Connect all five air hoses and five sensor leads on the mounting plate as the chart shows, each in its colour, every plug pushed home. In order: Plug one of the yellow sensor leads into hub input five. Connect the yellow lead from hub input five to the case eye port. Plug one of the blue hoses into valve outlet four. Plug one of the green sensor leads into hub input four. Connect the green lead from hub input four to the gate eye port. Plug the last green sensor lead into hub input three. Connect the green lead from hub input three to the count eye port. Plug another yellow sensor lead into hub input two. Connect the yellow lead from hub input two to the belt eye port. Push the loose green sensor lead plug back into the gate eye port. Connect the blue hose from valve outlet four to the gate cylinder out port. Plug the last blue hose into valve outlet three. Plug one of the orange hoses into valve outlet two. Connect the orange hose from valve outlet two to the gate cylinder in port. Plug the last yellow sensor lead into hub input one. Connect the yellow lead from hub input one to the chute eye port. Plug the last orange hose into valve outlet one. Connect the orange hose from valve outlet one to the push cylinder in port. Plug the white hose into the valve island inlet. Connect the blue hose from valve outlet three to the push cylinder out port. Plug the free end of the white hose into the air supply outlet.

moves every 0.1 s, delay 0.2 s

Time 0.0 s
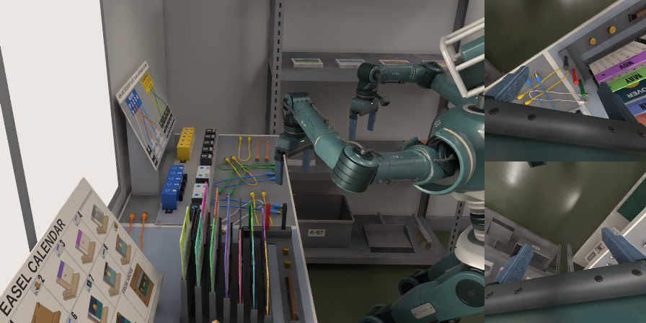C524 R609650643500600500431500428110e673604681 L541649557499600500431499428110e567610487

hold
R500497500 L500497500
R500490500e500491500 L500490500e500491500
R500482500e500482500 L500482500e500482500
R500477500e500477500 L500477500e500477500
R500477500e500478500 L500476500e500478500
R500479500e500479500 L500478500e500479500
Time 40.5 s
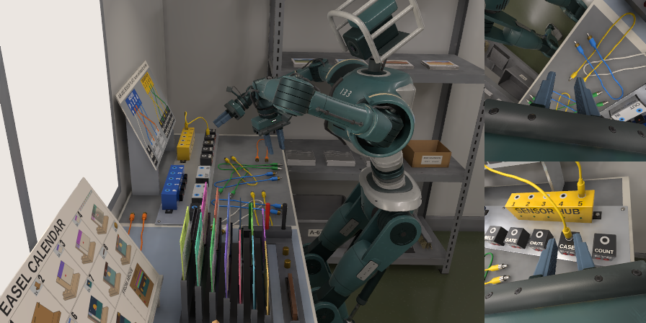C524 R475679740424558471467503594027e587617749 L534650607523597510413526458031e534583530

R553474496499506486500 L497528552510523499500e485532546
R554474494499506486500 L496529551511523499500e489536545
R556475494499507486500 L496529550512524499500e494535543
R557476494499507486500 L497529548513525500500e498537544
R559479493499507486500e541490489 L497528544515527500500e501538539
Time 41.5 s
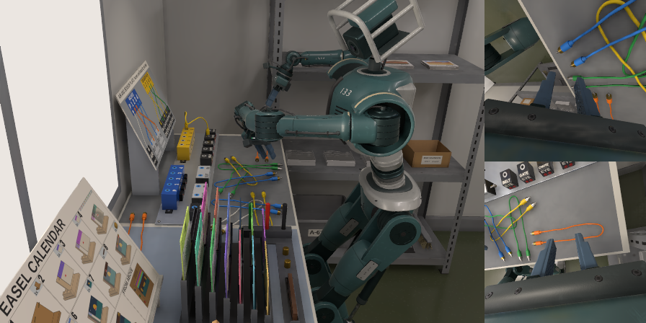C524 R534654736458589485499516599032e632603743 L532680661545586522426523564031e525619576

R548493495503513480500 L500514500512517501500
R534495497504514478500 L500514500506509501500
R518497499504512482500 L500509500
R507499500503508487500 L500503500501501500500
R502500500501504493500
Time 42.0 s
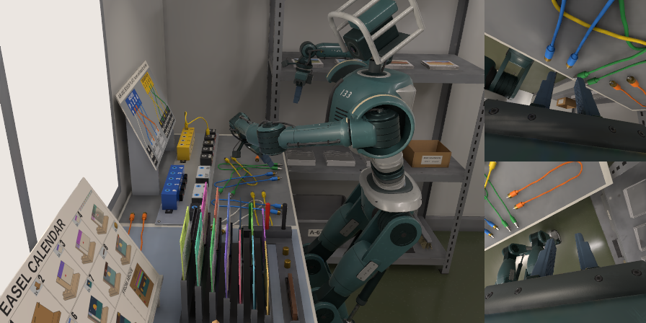C524 R562649733488599497526506596032e643594735 L532687663553581526455501589031e527629578

hold
L500500500
hold
hold
L501502501500501500500
L502503503500503500500
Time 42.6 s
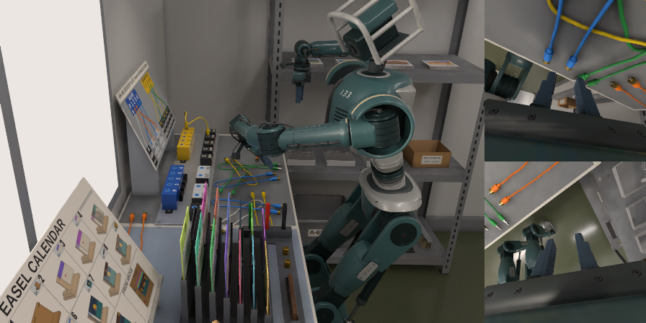C524 R564649733500600500534500594032e638591737 L532688663553581526456500590031e528630578

L504506507500504501500
L506509509500504501500
L505513507500505500500e507503516
Re500501501 L503517504499504500500
L501518502500503500500
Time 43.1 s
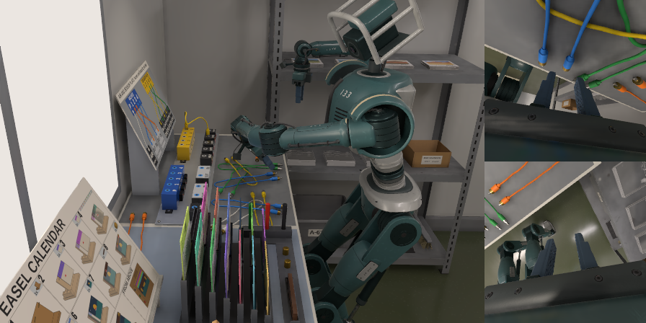C524 R564649733500600500534500594032e638591737 L534691666554581523461500592031e529631582

L501516500
L500512499
L500508500
hold
L500503500
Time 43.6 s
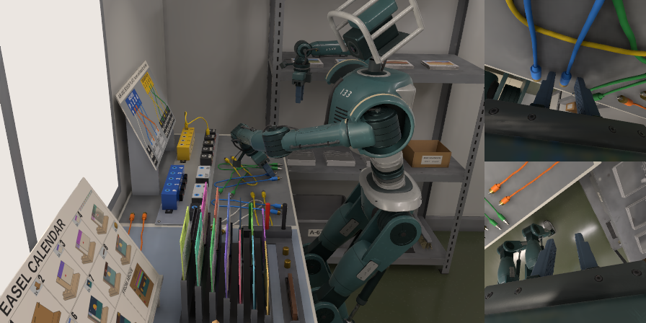C524 R563649733500600500534500594032e638592738 L535699667555581521465500594031e532635587

L500503500499500500475
hold
hold
hold
hold
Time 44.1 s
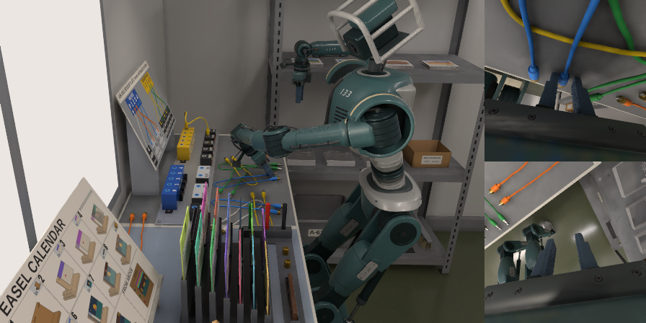C524 R563649733500600500534500594032e638592738 L535699668555581521465500594018e533635588

L500503498499500500500
hold
hold
L499493498
L498482497
L494465496
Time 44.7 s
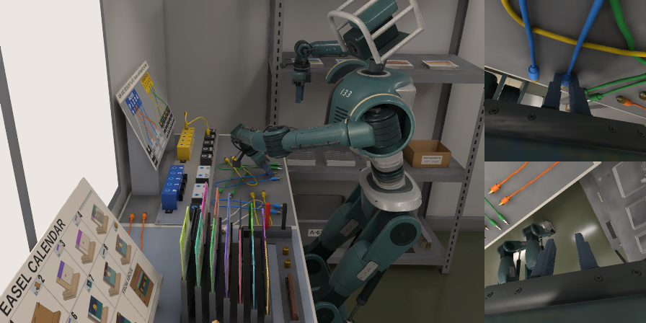C524 R564649733500600500534500594032e638592738 L535699667555581521465499594014e533635588

L490453493e489473487
L487445491e489468487
L486441491e491468490
L485440490500500500500e493469491
L485439490e495467493
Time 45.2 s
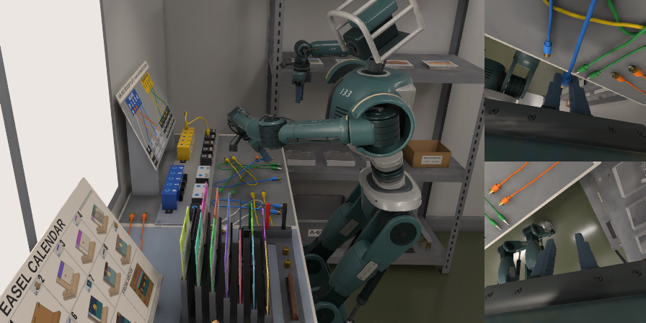C524 R563649733500600500534500594032e638591738 L531679664555581521465500594014e528624582

L485440490501500501500e497467494
L484441490502501502500e499468496
L483441489502501503500
L484441488502501504500
L486441488503502504500
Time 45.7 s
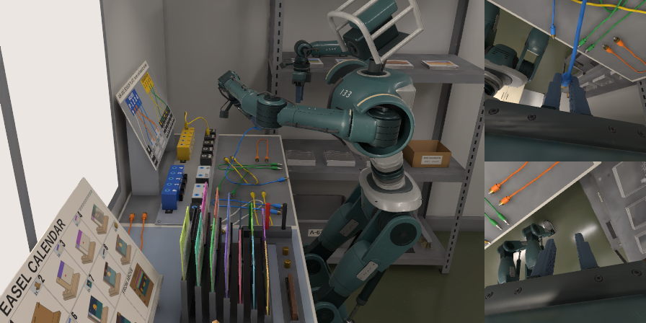C524 R563649733500600500534500594032e638592738 L522647658553582521465498594014e525607578

L488443487503502505500e506468497
L490445485503502506500e508467493
L492448484504502507500e507470492
L496453483504502508500e507473487
L501457481504503509500
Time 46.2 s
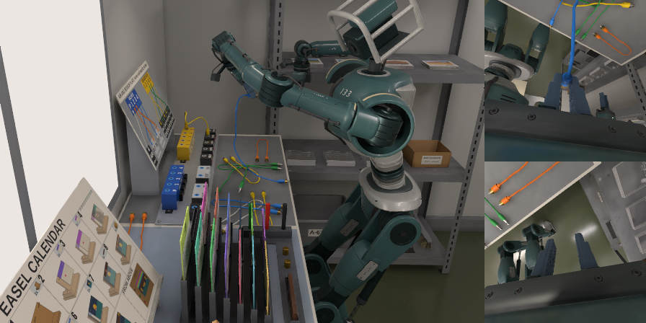C524 R563649733500600500534500594032e638591738 L515615651546585524469490594014e528589576

L507464479504504510500
L512471477504504511500
L518481476505504511500
L522491477505504512500
L523500476504505514500e504498456
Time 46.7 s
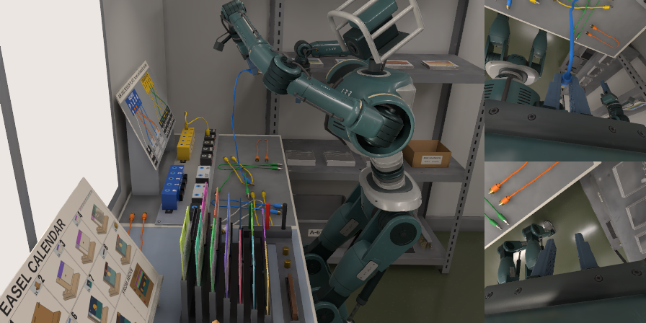C524 R563649733500600500534500594032e638591738 L516594640531590529477478595014e531578564

L519507476504506516500e506500456
L502517479505508520500e504507460
L484525485505508523500e501514469
R499501500 L472527493503507520500e499516479
L467525499501505516500e497514490
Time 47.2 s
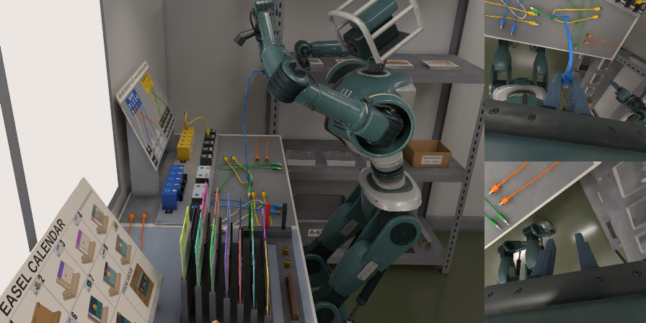C524 R564649733500600500534500594032e638591738 L525595627507593536496464593014e533578541

L465523503501504513500e496512497
R500500500 L464522504501503511500
L463521505500503511500
L463522506500503511500
L461525506500503511500
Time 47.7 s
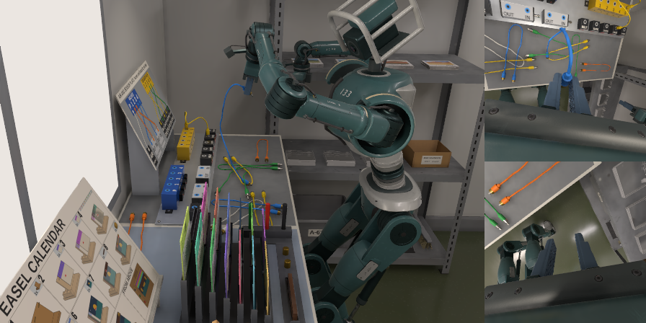C524 R563649733500600500534500594032e638592738 L507608627483590540516462591014e531586535

L459528506500504512500
L456531507499504514500e494516506
L455535507499504516500e495515505
L454539507498504517500e494520507
L455542506498504518500e494525507
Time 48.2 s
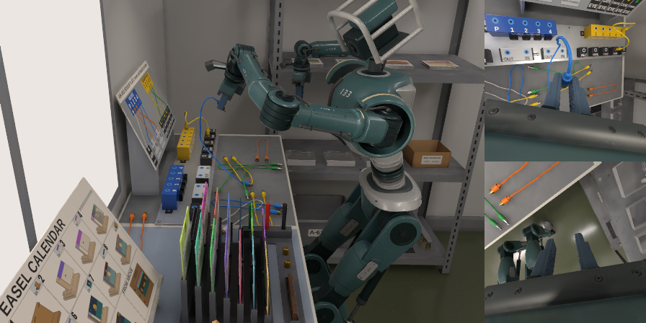C524 R563649733500600500534500594032e638592738 L485622630466585542530468590014e528594538

L459545506497504518500e495525508
L462548506497503518500
L465549505496503519500
L468550505496503518500
L473549505497502515500
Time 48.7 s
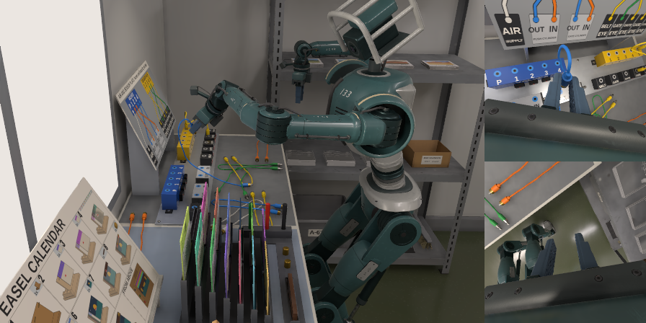C524 R563649733500600500534500594032e638592738 L462646634444572541544484588014e525607542

L479545505498501511500
L480534508
L479522511499500502500
L482510510
L488504507
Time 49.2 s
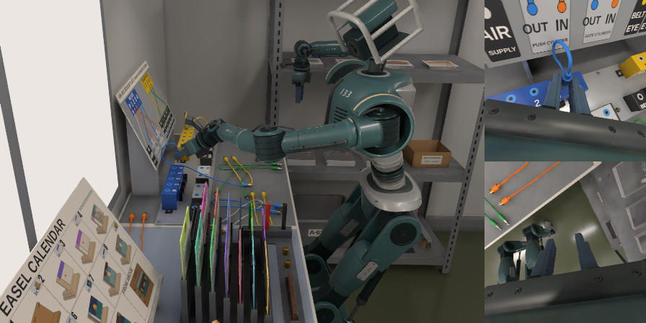C524 R563649733500600500534500594032e638592738 L448670637430559540549500587014e524623551

L494501503
hold
hold
hold
hold
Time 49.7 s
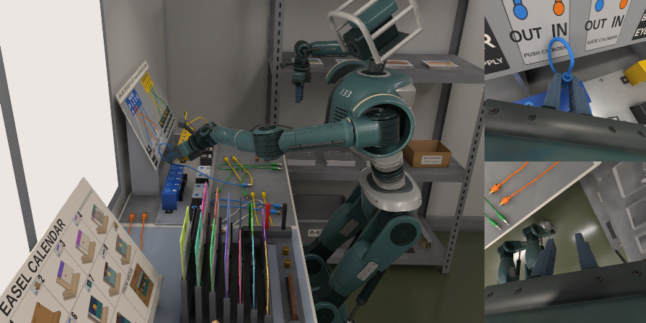C524 R563649733500600500534500594032e638592738 L442673641430559539549501587014e524624558

L500500502
L500501503
L500502506500500499500
L501502508
L501502509
L501502508
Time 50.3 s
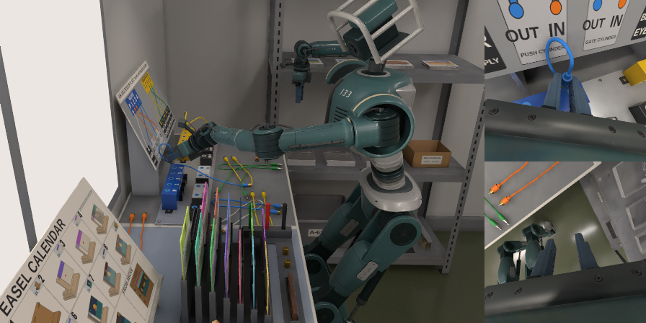C524 R563649733500600500534500594032e638592738 L442674642430559539549500587014e524624560

L500502506500500499500
L500501504
hold
hold
hold
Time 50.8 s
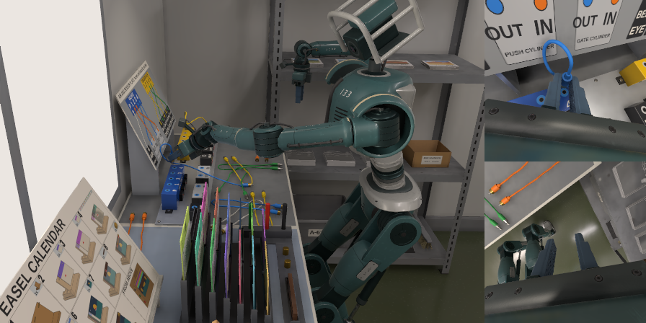C524 R563649733500600500534500594032e638592738 L443675646431560539549500587014e524625564

hold
hold
hold
L500494500
L500487500
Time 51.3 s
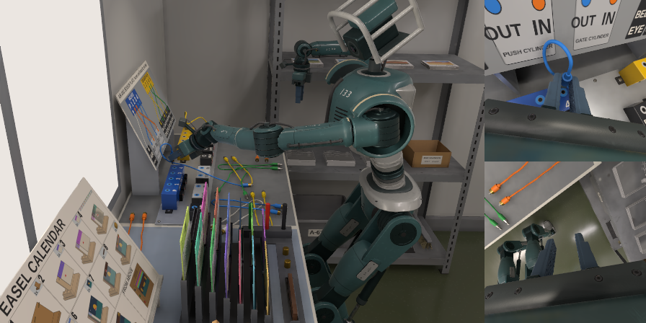C524 R563649733500600500534500594032e638592738 L443675646431560539549500587014e524625564

L500483500
L500484500
L499484500
L500485501
L500491500499500499500
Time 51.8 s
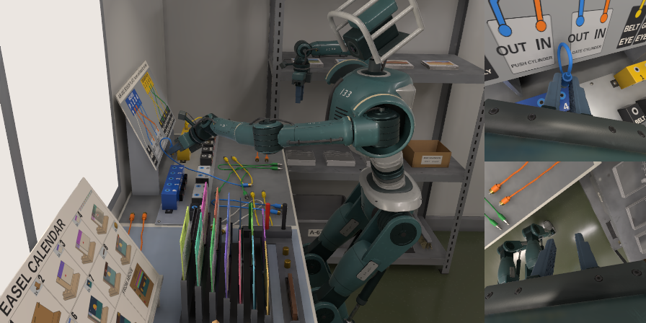C524 R563649733500600500534500594032e638592738 L443667646431560539549500587014e524621563

L500498499499500498500
L500505500
L500509501
L500512500
L500512500499500500500
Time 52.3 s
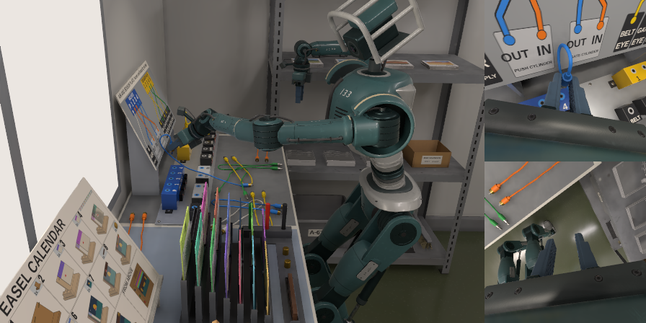C524 R563649733500600500534500594032e638592738 L443666646432562539549500587014e523619563

L500512500
L500511500
L500511499
L500510500
L500507500
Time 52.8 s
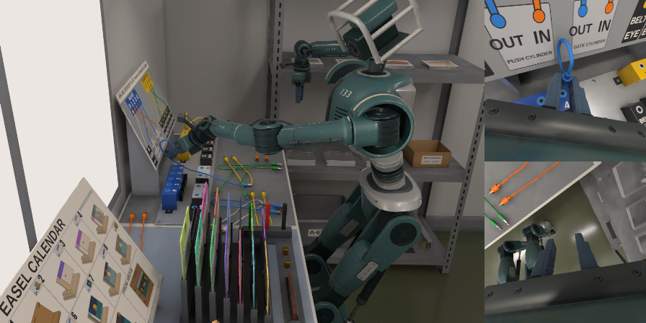C524 R563649733500600500534500594032e638592738 L443672646432562538549500587014e524623564

hold
hold
hold
hold
L501501500
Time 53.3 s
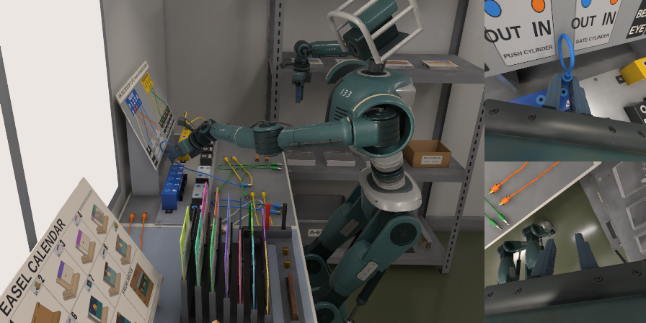C524 R563649733500600500534500594032e638592738 L443674646432562538549500587014e524624565

L502502501
L503504501
L503505501
L502505501
L502504501
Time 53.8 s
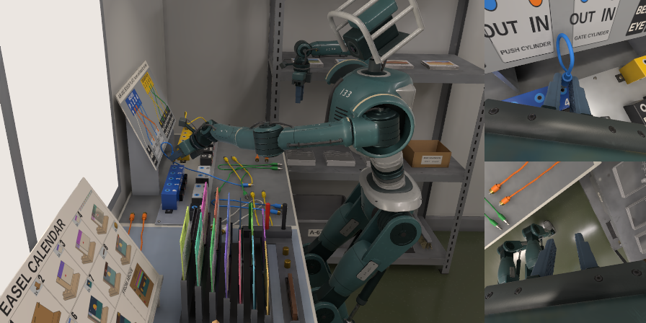C524 R563649733500600500534500594032e638592738 L444676646432562538549500587014e524625565

L501504501
L500505500
L500505500
L501505500
L501505500
